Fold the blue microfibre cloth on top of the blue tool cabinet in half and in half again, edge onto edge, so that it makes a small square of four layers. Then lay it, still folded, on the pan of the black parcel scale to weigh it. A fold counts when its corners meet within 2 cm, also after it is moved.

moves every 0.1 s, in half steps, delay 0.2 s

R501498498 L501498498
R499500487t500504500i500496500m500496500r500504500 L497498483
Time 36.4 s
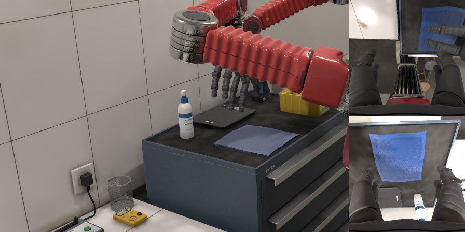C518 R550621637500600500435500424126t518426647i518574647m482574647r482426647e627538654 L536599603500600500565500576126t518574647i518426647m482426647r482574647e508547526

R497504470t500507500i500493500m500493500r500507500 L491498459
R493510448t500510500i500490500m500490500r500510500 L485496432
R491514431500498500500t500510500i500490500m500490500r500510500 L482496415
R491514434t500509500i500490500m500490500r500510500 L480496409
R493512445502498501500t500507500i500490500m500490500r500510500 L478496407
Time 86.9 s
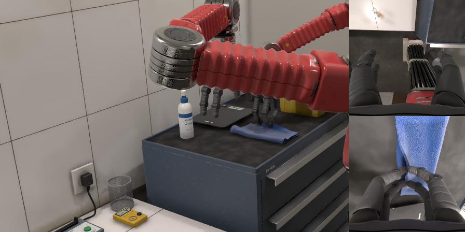C518 R566649662486597483437478426000t519494645i518510646m482507645r482491647e651560668 L527599564500600500565500576126t518574647i518426647m482426647r482574647e499549488

R505502504487500511500
R503502500492500507500
hold
R501498498499500502500
R501498498
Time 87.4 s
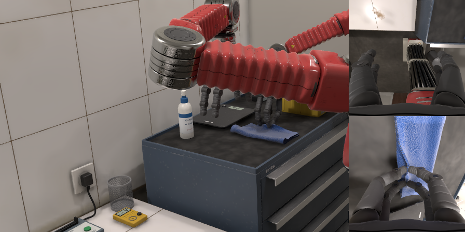C518 R567650663478594473439465429000t519494645i518510646m482507645r482492647e656565669 L527599564500600500565500576126t518574647i518426647m482426647r482574647e499549488

hold
hold
R501494498m500470480r500533478
R501488498t499512493i500478487m500480488r500522486
R503484500t499493499i500500497m500503498r500499497
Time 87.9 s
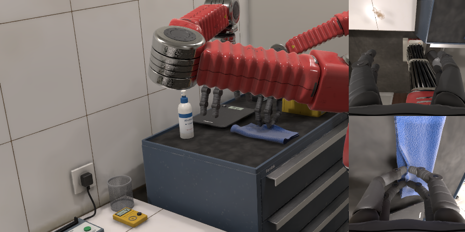C518 R567650663478594473439465429000t519494645i518510646m482507645r482491647e656565669 L527599564500600500565500576126t518574647i518426647m482426647r482574647e499549488

R505484504t499479501i500517500m500520501r500482500
R509482509t500477502i500521501m500523502r500479501
R513476512t500482502m500521503r500480502
R517468517t500494501i500508501m500509501r500491501
R521464523500498500500r500498500
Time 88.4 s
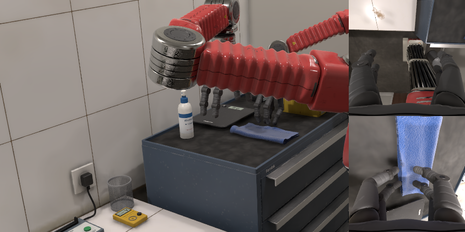C518 R568646664478594473439465429040t518471647i518527646m482527647r482473647e658563669 L527599564500600500565500576126t518574647i518426647m482426647r482574647e499549488

R516466519506484502500t500501500
R509472511513468502500m500499500
R499476504519454504500
R494478501519448504500
R493480500521444505500e480484497
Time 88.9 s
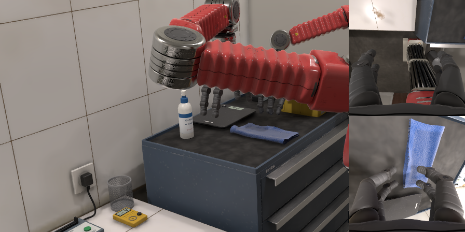C518 R571639668481595476454470416043t518471647i518529647m482529647r482471647e660561669 L527599564500600500565500576126t518574647i518426647m482426647r482574647e499549488

R493482500520444503500
R488482499519444501500
R486484499519442501500
R484484498517442500500
R482486497517444497500
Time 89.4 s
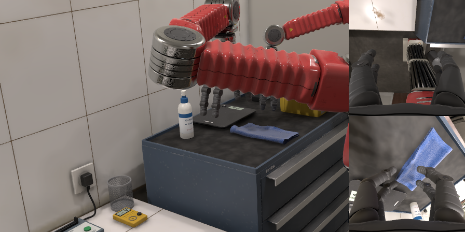C518 R568635669488598485502485401043t518471647i518529647m482529647r482471647e655557668 L527599564500600500565500576126t518574647i518426647m482426647r482574647e499549488

R479484495517444497500
R476486495515442496500
R472486494514442495500
R468486494514444495500e451486486
R466488492511454495500
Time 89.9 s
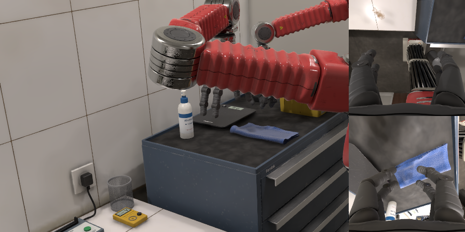C518 R563632668496600494550497414043t518471647i518529647m482529647r482471647e645556666 L527599564500600500565500576126t518574647i518426647m482426647r482574647e499549488

R470488493508464496500
R478492494504476498500
R485494497503488500500
R494496498501494498500
hold
